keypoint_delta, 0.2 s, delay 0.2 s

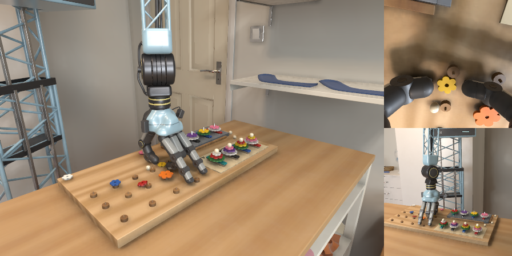R -90 348 678, 0 100 0, 79 0 -61, 35, tips 0 -30 158, 30 125 157, 0 28 159, -30 125 157. Camera 373, 0 32 95, 100 1 0

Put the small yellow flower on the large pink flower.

R500500500503500497496499503t500501501i500500500m500499500r500500500
